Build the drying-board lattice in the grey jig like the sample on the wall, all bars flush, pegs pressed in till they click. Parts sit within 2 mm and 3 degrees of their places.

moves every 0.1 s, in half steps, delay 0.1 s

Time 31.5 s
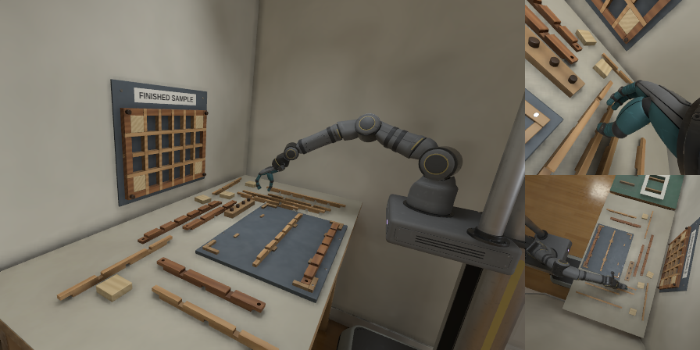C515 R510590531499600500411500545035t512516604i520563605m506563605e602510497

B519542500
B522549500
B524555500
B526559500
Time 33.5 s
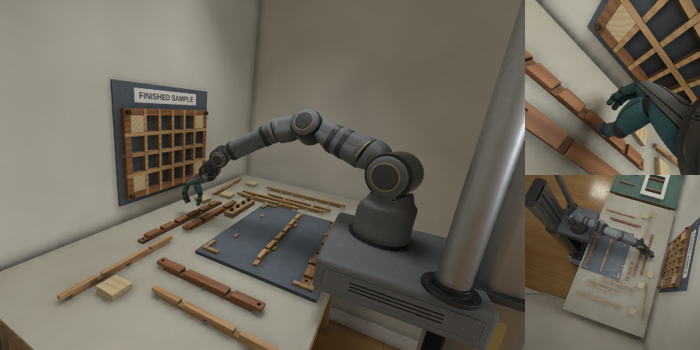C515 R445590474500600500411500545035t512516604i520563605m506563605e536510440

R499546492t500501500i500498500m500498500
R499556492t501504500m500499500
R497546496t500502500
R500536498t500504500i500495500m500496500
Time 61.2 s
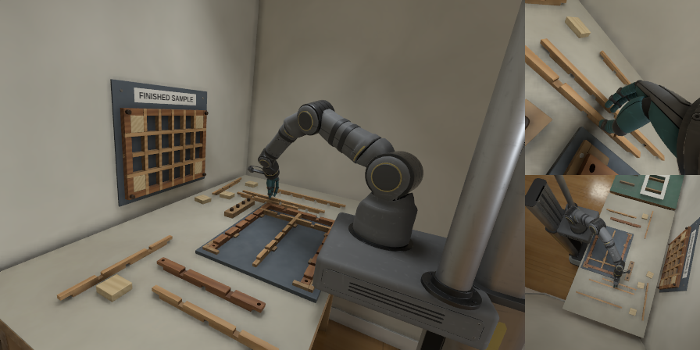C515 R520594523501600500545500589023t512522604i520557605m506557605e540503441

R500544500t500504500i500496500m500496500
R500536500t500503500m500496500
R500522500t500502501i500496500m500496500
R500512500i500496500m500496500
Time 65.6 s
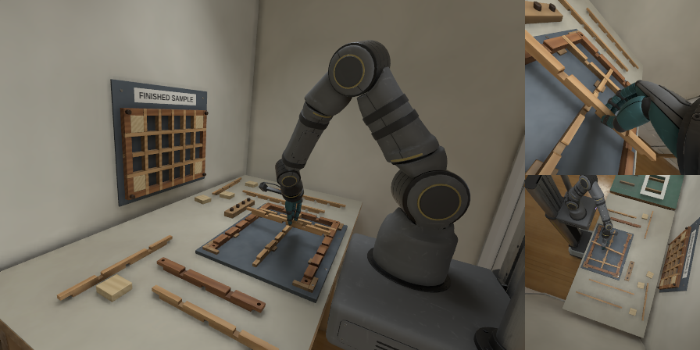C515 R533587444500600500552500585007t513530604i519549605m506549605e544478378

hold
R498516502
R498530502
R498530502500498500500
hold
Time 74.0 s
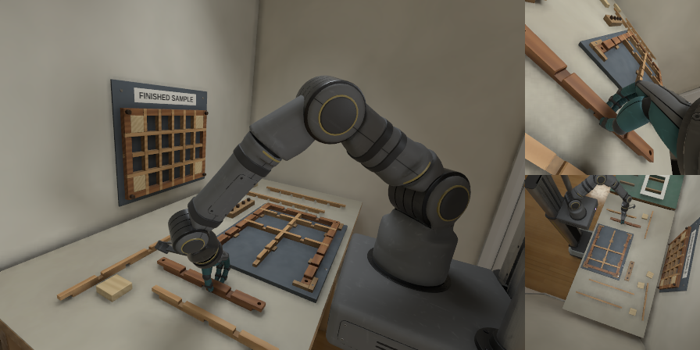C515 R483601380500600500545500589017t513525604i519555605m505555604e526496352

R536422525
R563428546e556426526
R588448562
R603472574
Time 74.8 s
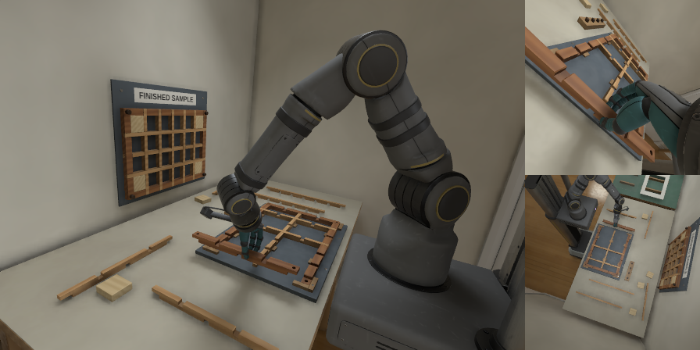C515 R504587395500600500546500589017t513525604i519555605m505555604e541479358

R536520527
R516518514
hold
hold
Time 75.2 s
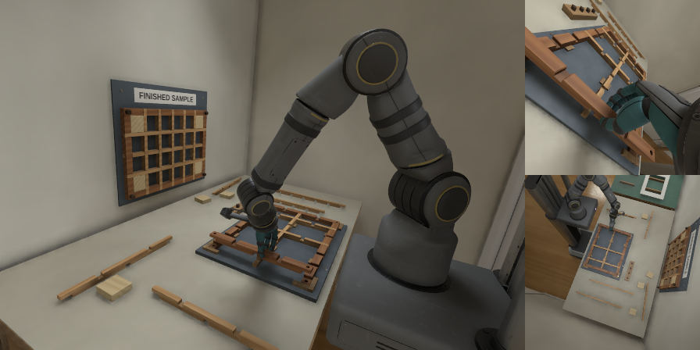C515 R512591401500600500548501588017t513525604i519555605m505555604e541478360

hold
hold
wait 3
R500510502497500494500
R499518504495500491500
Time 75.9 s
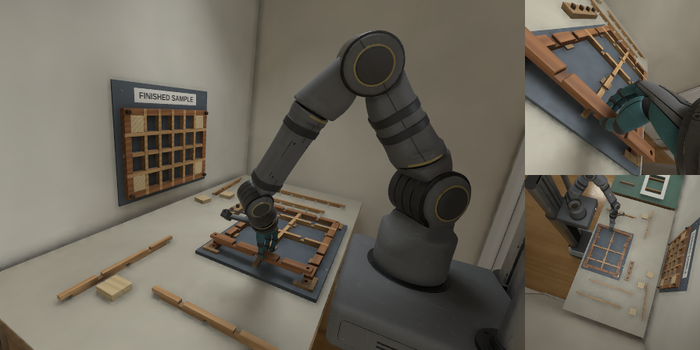C515 R512591401500600500548500588017t513525604i519555605m505555604e541479360

R499522504495500491500
R499518504497496492500
R500512502497486496500
R500508500498478498500
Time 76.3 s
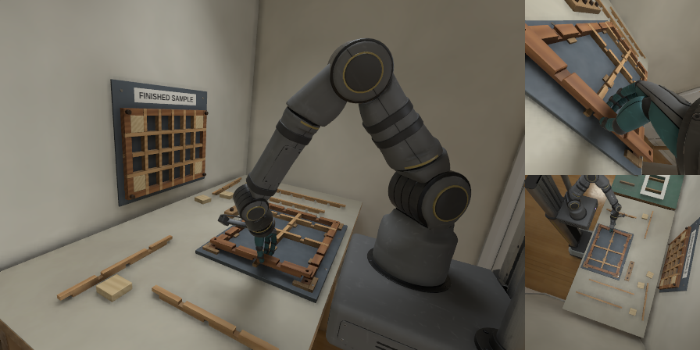C515 R512595401505600497547500588017t513525604i519555605m505555604e538481361

R502508500500484502500
R500510502503494504500
R502512502503504508500
R502512502503508510500
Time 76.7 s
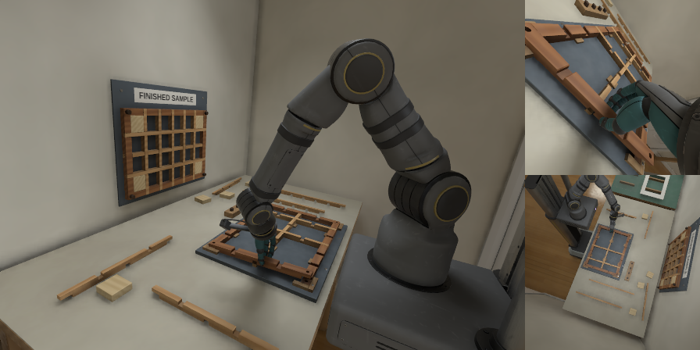C515 R512596401504600498541500591017t514525604i519555605m505555604e537481360

R502512500503508510500
R502512500503506510500
hold
hold
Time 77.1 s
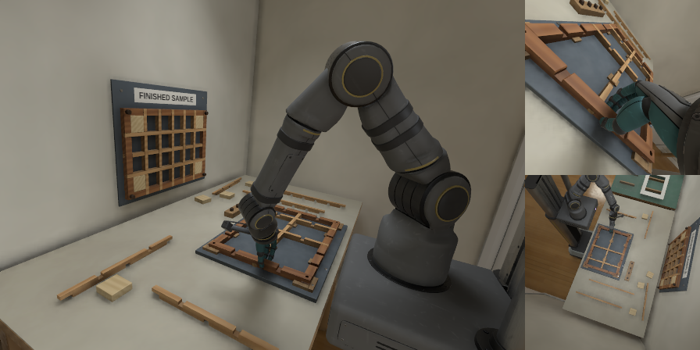C515 R512598401499600500544501590017t513525604i519555605m505555604e536482358

hold
R500500502
Ri500494499
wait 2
R500502502t500507498i499497499m500497499
R498504502t499500500i499500500m500499500
Rt500499500i500501500m500501500
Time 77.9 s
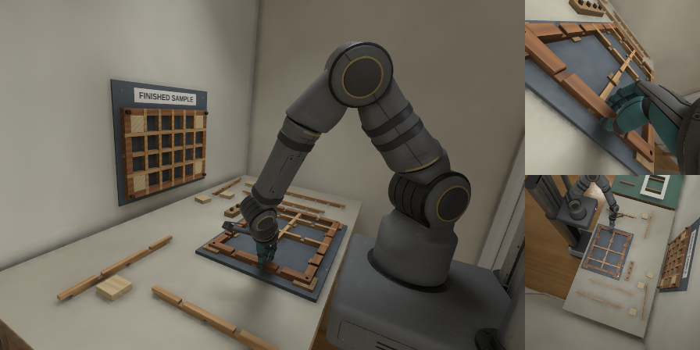C515 R512599401498600500545501590018t513524604i520555605m506555604e536483358

R498502502t500499500i500502500m500502500
R500498502t500498500i500502500m500503500
R498490502i500503500m500503500
R494470503500498500500t500498500i500502500m500502500
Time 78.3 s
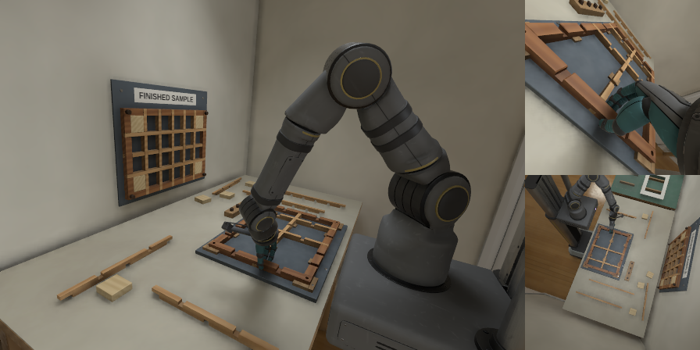C515 R512599401498600500545501590023t513522604i520557605m506557605e536483358

R480454505500494500500t501500500i500499500m500499500
R449450507500482500500t500499500i500499500m500499500
R417460512500468500500
R393474513502458500500
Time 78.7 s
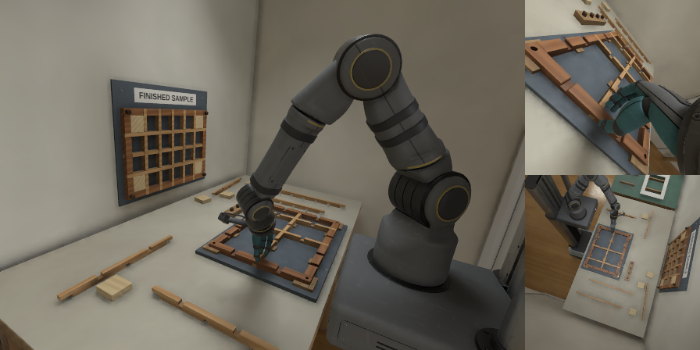C515 R507592402498600500540501592024t513521604i520557605m506558605e539480359

R385486514502454500500
R385494512500452500500i500501500
R387498512500452500500m500500501
R391500511500452500500
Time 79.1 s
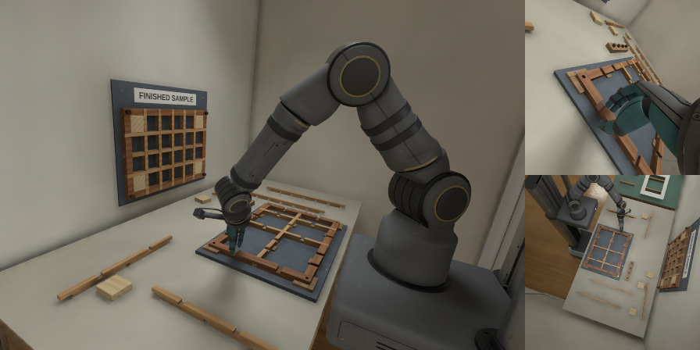C515 R489590404499600500515500599025t513521604i520558605m506558605e536482360

R392500509500452500500
R396500507500452500500
R400500506500452502500
R404500504500452502500
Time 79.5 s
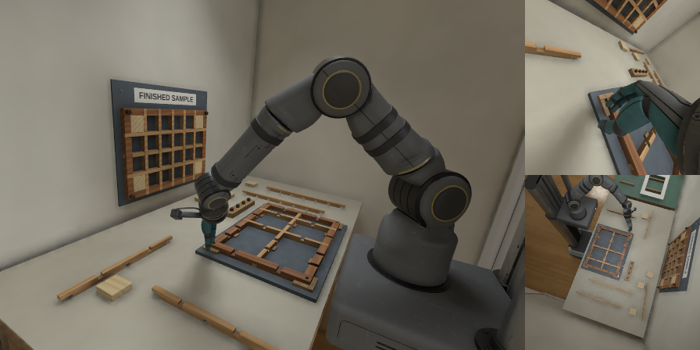C515 R472590405500600500489500599025t513521604i520558605m506558605e531487362

R406498503500452502500
R409498501500452502500
R411500500500452500500
R415500498500452500500
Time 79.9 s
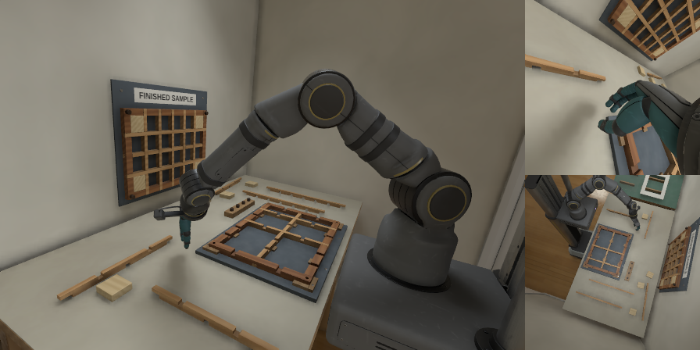C515 R457590406500600500463500593025t513521604i520558605m506558605e528492365

R419500497500452500500
R423500497500452502500
R426500494500452502500
R428500492498452502500
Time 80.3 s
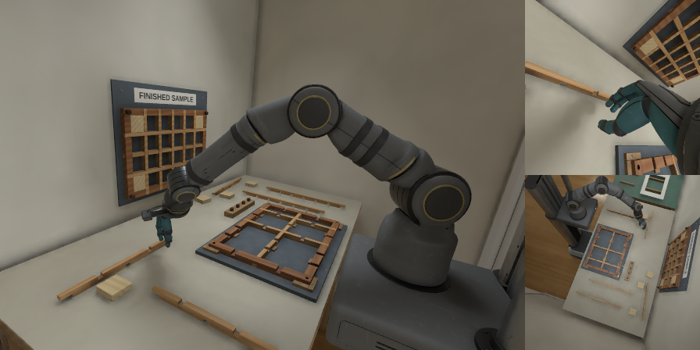C515 R443590405500600500440500580025t513521604i520558605m506558605e525498371

R432500491498452502500
R436502489500452502500
R440506490500454502500
R450510491500460500500
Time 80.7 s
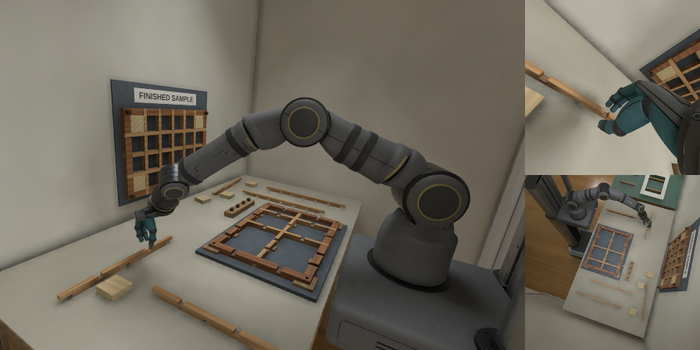C515 R432591403500600500421500561025t513521604i520558605m506558605e522504378

R461514493500468500500
R475516495500478502500
R487518496
R494514499498494502500
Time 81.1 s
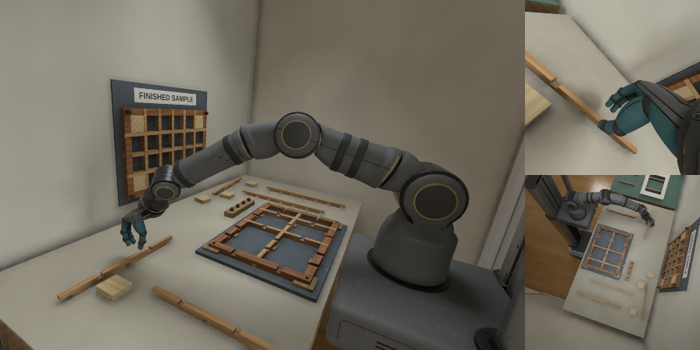C515 R426593402500600501411500546025t513521604i520558605m506558605e521511383

hold
hold
R500498500500500500500
hold
hold
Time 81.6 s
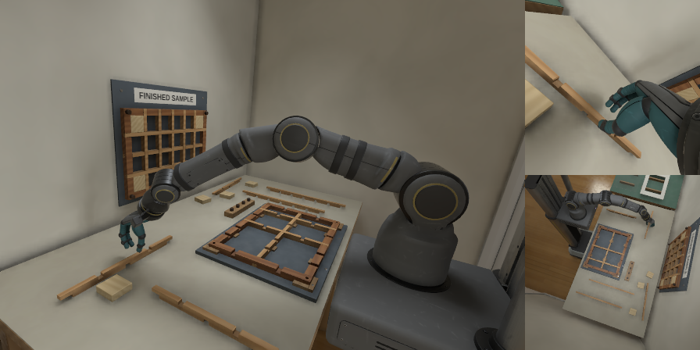C515 R425594402500600500411500545025t513521604i520558605m506558605e521513383

hold
R500518502t500501500i500498500m500499500
R500536502t500503500i500499500m500498499
R502544500t500501500i500498500m500497500
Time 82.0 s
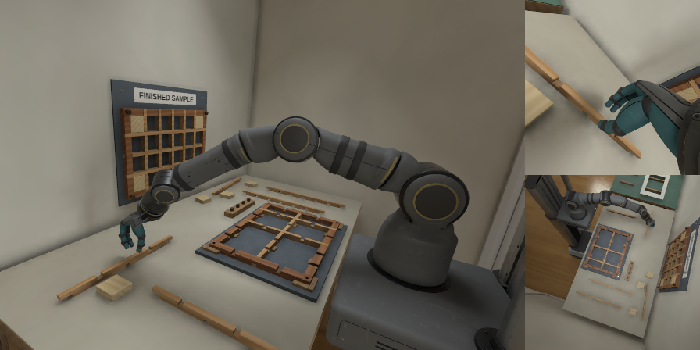C515 R425595402500600500411500545024t513521604i520558605m506557605e520514383

R502538500t500504500i500495500m500495500
hold
R500510502t500503500i500495500m500495500
Rt500503500i500495500m500495500
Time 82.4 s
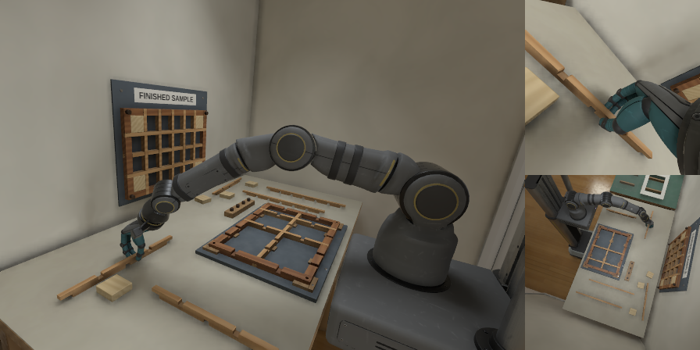C515 R425601401500600500411500545015t513525604i520553605m506552605e519518383

Rt500503500i500495500m500495500
Rt500503500i500495500m500494500
Rt499499500i500495500m500499500
Rt500504499i500498499m500498498
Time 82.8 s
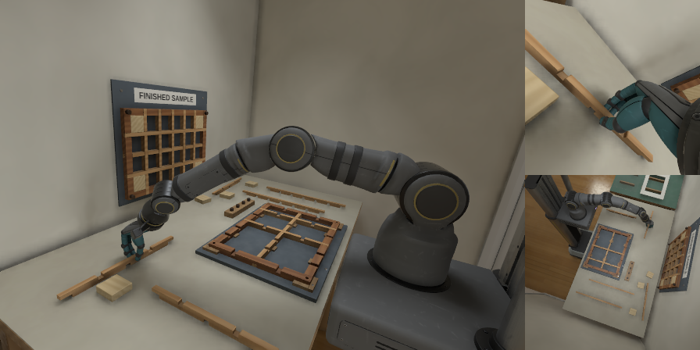C515 R425601401500600500411500545009t513526605i520548606m506548606e519518383

Rt501511497i499496498m499496497
Rt502517494i498495497m499493496
Rt501517494i498494497
R502484502i499493497m500492497
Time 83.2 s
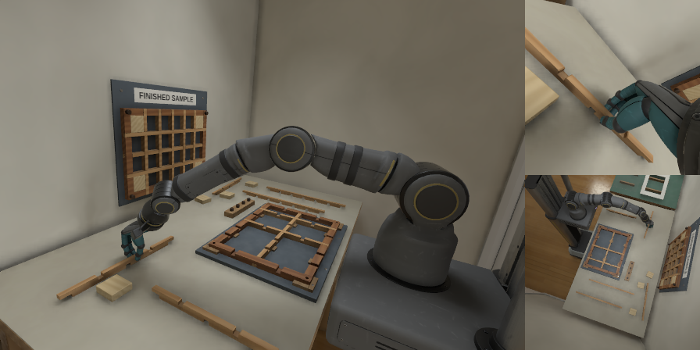C515 R425601401500600500411500545007t513528604i520548605m505547605e519518383

R502458502i499492497
R509432507500492500500
R523420517500480500500
R540430529500466498500
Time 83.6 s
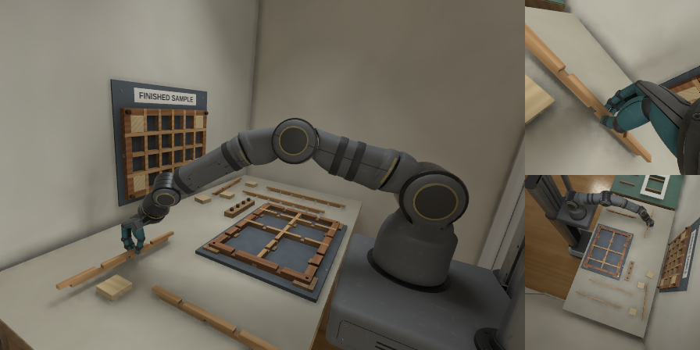C515 R426595402500600500410500543007t513528604i520548605m506547605e520514383

R556452537500458498500e558446585
R564474537498452498500
R570486537498450500500
R574492536498448500500
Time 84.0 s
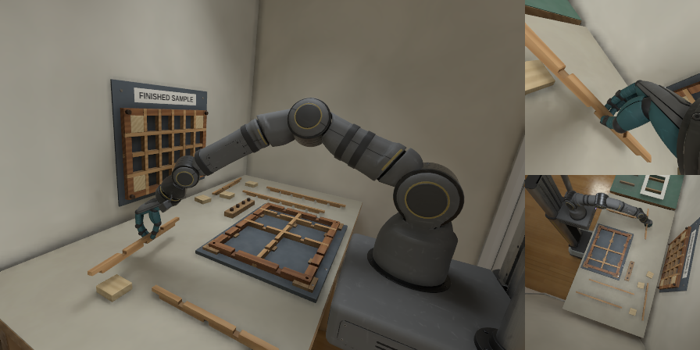C515 R435588407501600500402501522007t513528604i520548605m506547605e528505394

R580496535500448500500
R583498533500448500500
R587498530498448500500
R591498530498448500500
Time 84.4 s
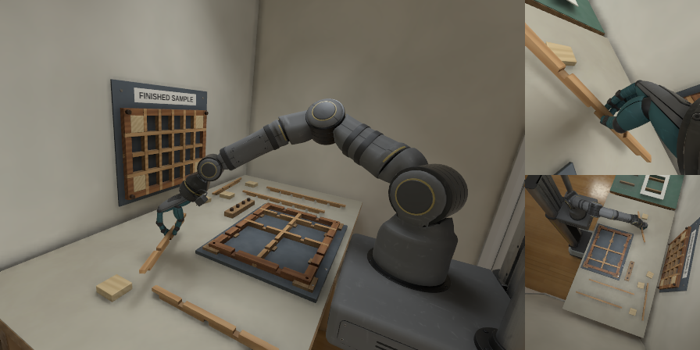C515 R447587413501600501400501493007t513528604i520548605m506547605e541504410

R595498527498448500500
R601498526498448500500
R604498524498448500500
R608498521498448500500
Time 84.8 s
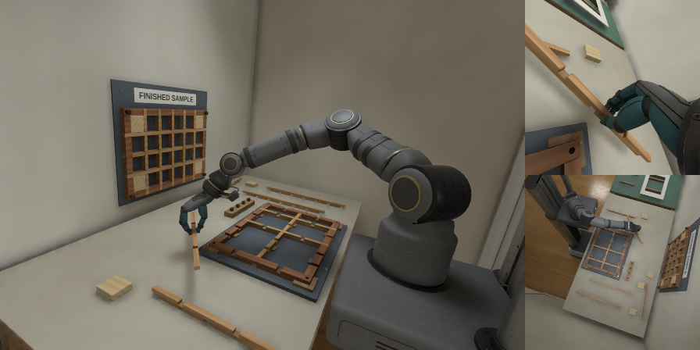C515 R463587417500600501406501465007t513528604i520548605m506547605e556509422

R612498519498448500500
R615498516498448498500
R621500513498448498500
R625502513498446498500e593528513
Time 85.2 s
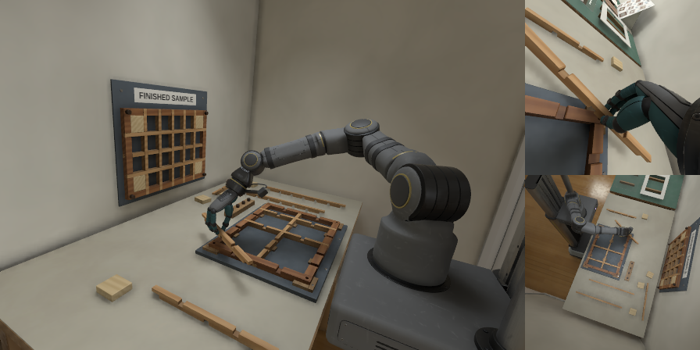C515 R480587420500600501420500440007t513528604i520548605m506547605e571513428

R629506510500446500500
R622510509500452500500
R606516505500460498500
R579520503498470498500
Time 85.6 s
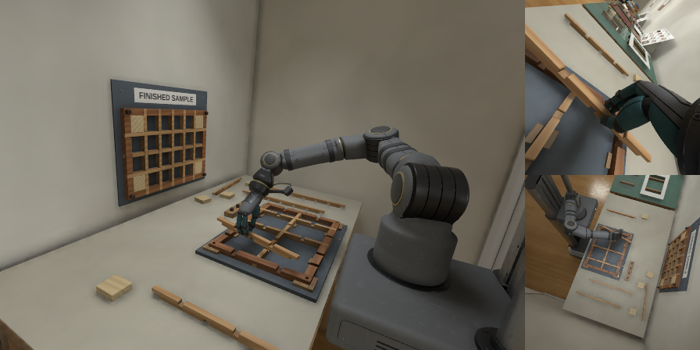C515 R500588421499600501439500420007t513528604i520548605m506547605e586517429

R549522501498480498500
R524518501
hold
hold
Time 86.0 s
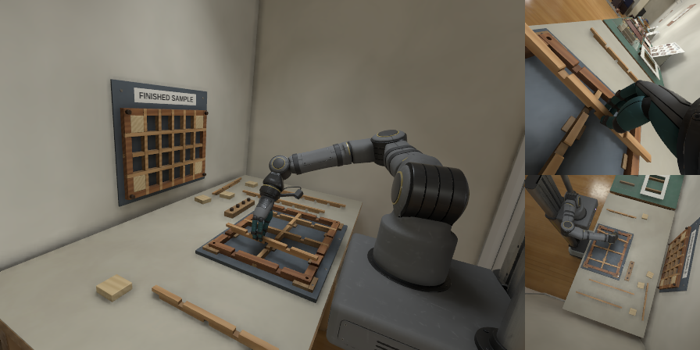C515 R509591422499600500449500414007t513528604i520548605m506547605e592519429

R500502500500500498500
Rt502515495m498491496
R500500500
hold
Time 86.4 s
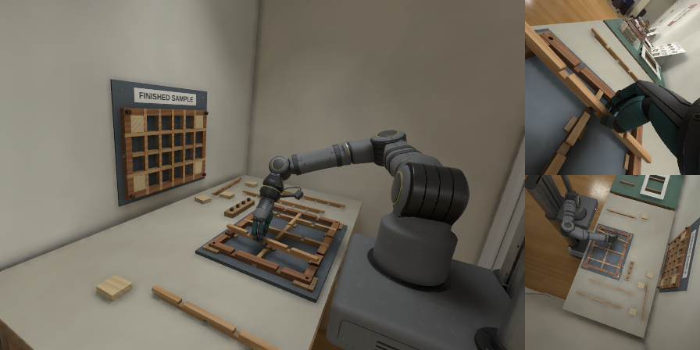C515 R509591422500600500449500414007t514528604i520548605m505547605e591519429

hold
hold
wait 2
R498500498
hold
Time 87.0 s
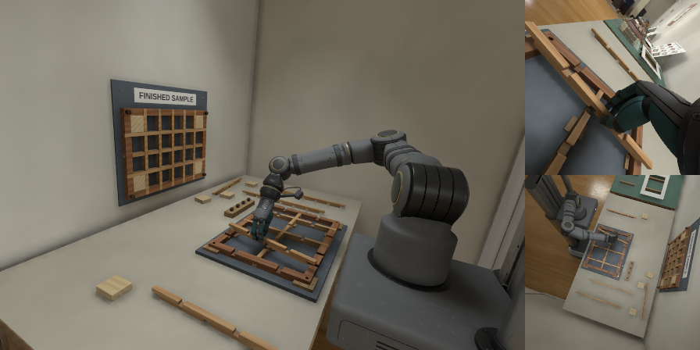C515 R509591422500600500449500414007t514528604i520548605m505546605e591519429

Rt500515495m500493497
R500500500
hold
hold
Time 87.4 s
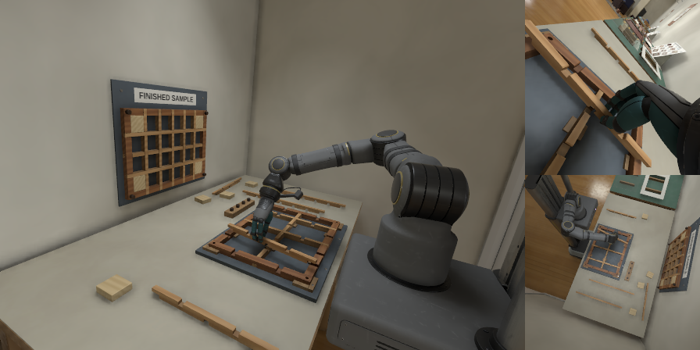C515 R509591421500600500449500414007t514528604i520548605m505547606e591519429

R500496500499494506500
R500496498500488514500
R500506498502488516500
R500518498504492514500
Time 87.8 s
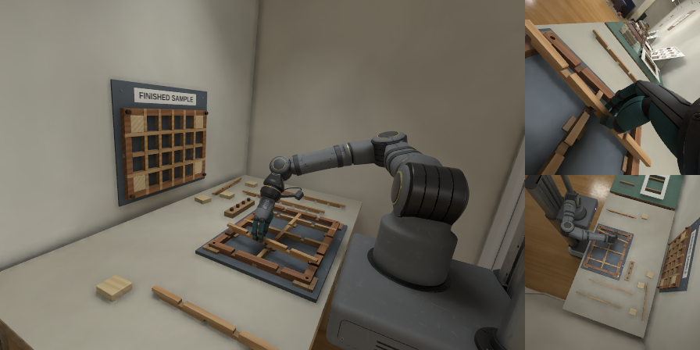C515 R509591421496600500452498412007t514528604i520548605m505547606e592520429

R500522498503496510500
R500520500503494506500
R500512500503482504500
R500508500502470502500
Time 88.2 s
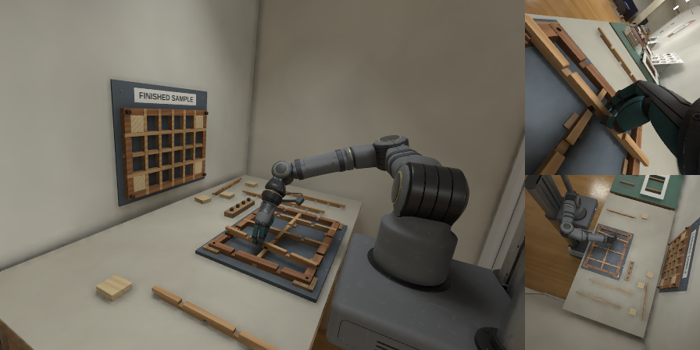C515 R509594421491600502455497411007t514528604i520548605m505547606e594522429

R500504500500462500500
R500502500500466500500
R500504500500482498500
R498508500499498496500t498515495m500493496e494510501
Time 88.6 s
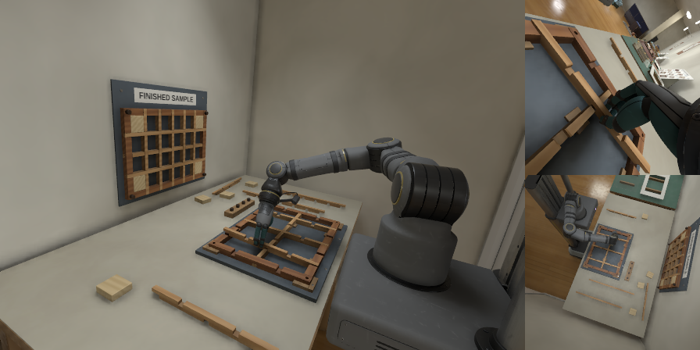C515 R509595421490599500473497404007t514528604i520548605m505546605e590524430

R498512500497510492500
R498512502497514490500
R498512502497512490500
R498512502497510490500
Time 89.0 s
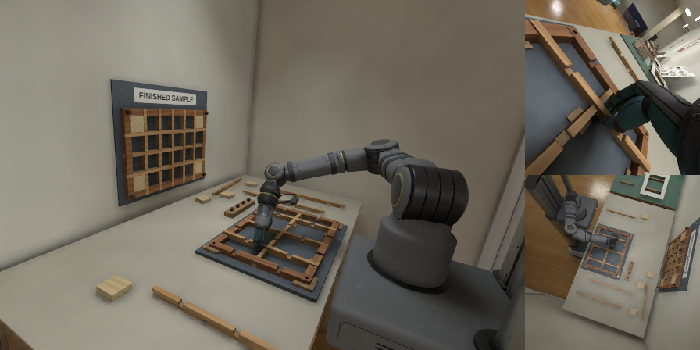C515 R509597421494600499469497405007t514528604i520548605m506546605e589525430

R498510500
hold
hold
hold
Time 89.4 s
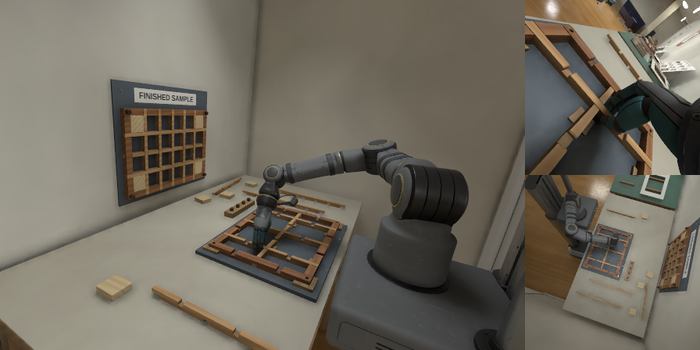C515 R509598421497600498465497406007t513528604i520548605m506546605e587526430

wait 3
R498502500t499508498i500497499m500497498
Rt501500500i500499500m500499500
Rt500499500i500501500m500501500
R500500500t500499500i500502500m500502500
R500498500t499498500i500503500m500502500
R500490498t500498500i500503500m500503500
R495472493t500496500i500503500m500503500
R489452479t500499500m500505500
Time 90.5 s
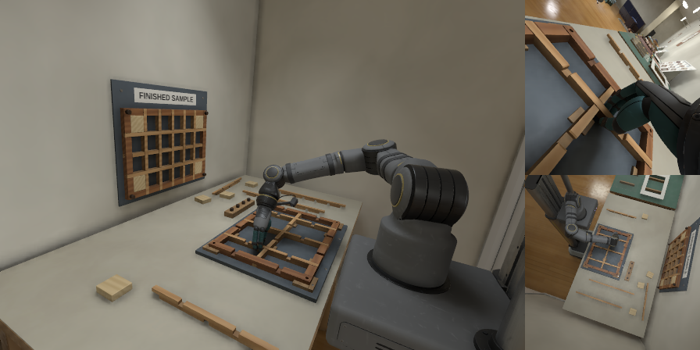C515 R508598421497600498465497406013t513524605i520551605m506549605e587526430

R472450445500502500500t499496500i500506500m500508500
R455460411500504498500t499498500
R443476385500506498500e460476500
R437486372500506498500e447482499
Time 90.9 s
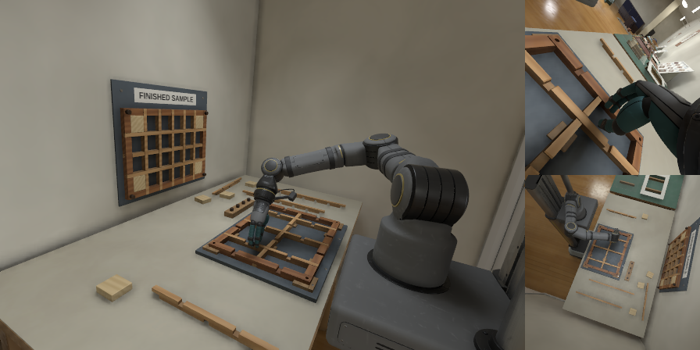C515 R505591414497600498464497407023t513521605i520556605m506557605e586521430

R437494368500506500500
R435498368502506500500
R435500368502506500500
R435500368502508500500
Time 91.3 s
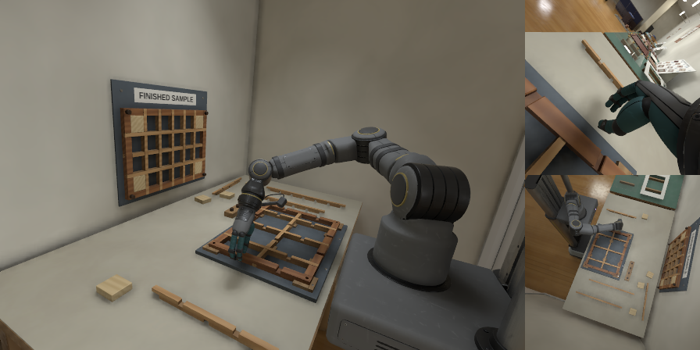C515 R495590394499600499461499408025t513521605i520558605m506558605e576518429

R435504368500508500500
R437506372500508500500
R446512387e408492461
R455516409500504500500e424500464
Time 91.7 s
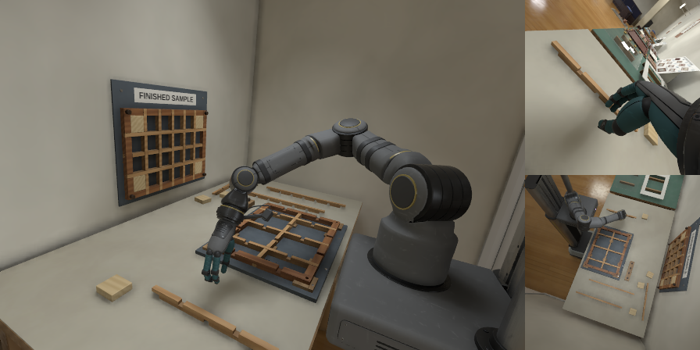C515 R484590372500600500457500409025t513521605i520558605m506558605e560513425

R472518441
R483518468
hold
R497508496
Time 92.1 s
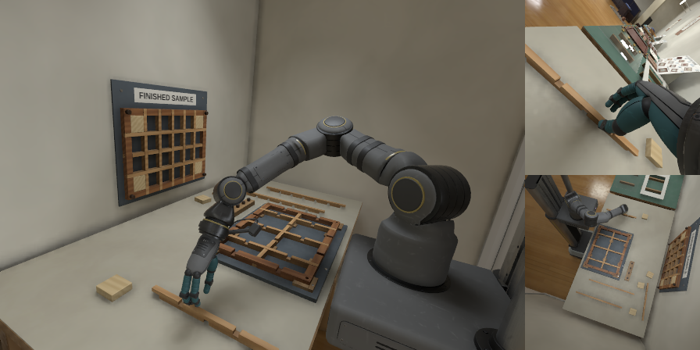C515 R478593360500600500456500410025t513521605i520558605m506558605e550513420

hold
hold
hold
hold
hold
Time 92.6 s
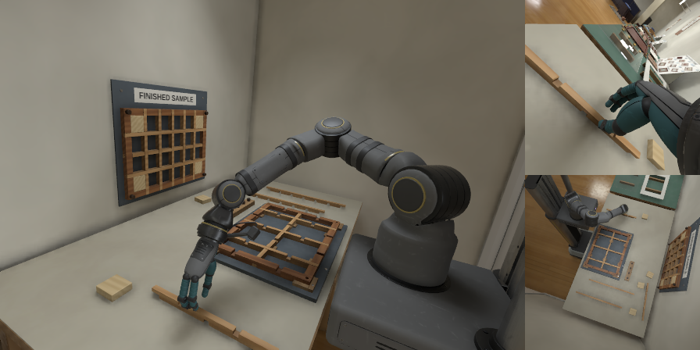C515 R478594360500600500456500410025t513521605i520558605m506558605e549514419

R502518500500502500500t500501500i500499500m499498500
R502536500t500504500i500497500m499497500
R502544500t500506500i500495500m500495500
R500538502i500495500m500495500
R500524502t500505500i500495500m500495500
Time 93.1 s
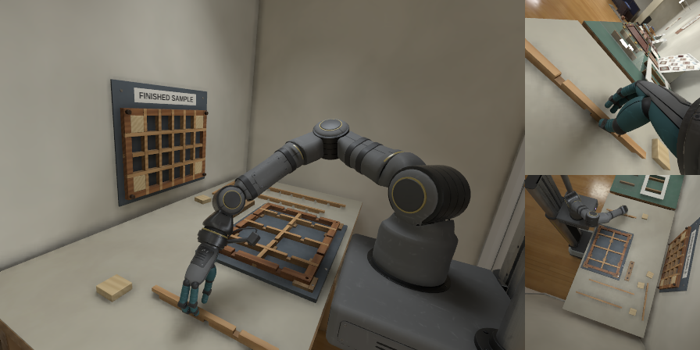C515 R478598360500600500455500411019t513524605i520555605m505555605e548516419

Rt500505500i500495500m500495500
Rt500505500i500495500m500495500
Rt500500499m500499500
Rt500506498i499497499m500497499
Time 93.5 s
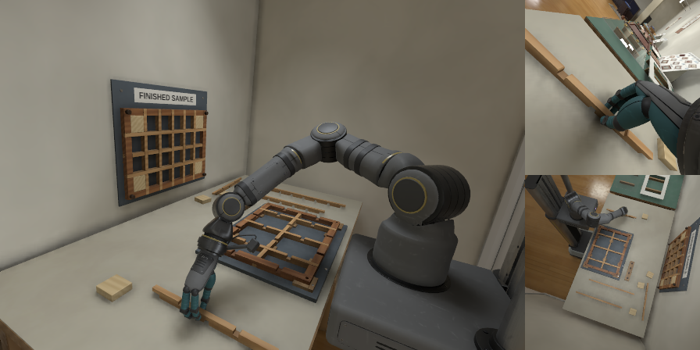C515 R478601360500600500455500411009t513528605i520550606m505550606e547517419

Rt501513496i499495498m500495497
Rt502518494i498493497m499493496
Rt502516494
R500488500t502516494i499492497m499492497
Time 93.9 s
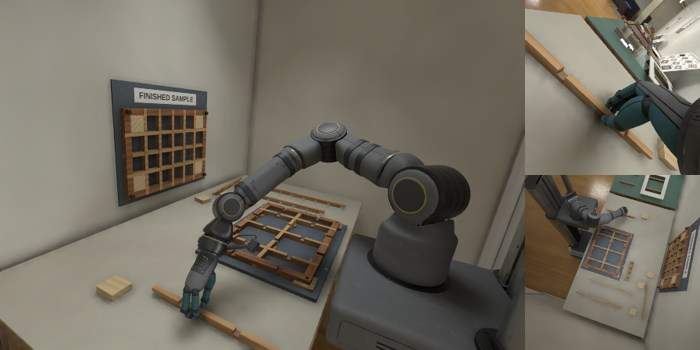C515 R478602360500600500455500411007t513529604i520549605m505549605e547517419

R500470500
R500446500500502500500
R500426500500504500500
R500424500500508498500
